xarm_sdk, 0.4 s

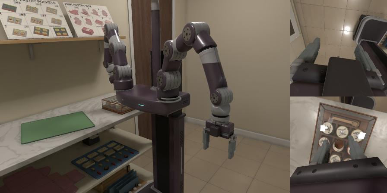R -78 -405 154, -18 34 -92, 89 47 0, 49. L 172 527 96, 0 0 -100, 0 -100 0, 94. Base. Camera 885 858 542, -67 -69 -27, -71 71 -4
right.set_servo_cartesian([-78.0, -404.9, 154.0, 180.0, -22.4, 117.7])
right.set_gripper_position(444)
left.set_servo_cartesian([172.0, 527.1, 96.1, 180.0, 0.0, 0.0])
left.set_gripper_position(850)
base.move(0.0, 0.0, 0.0)

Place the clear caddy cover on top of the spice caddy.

right.set_servo_cartesian([-83.7, -315.7, 179.8, 179.7, -22.9, 117.8])
right.set_gripper_position(525)
left.set_servo_cartesian([172.0, 527.3, 96.0, 180.0, 0.0, 0.0])
base.move(0.0, -0.1, 0.0)
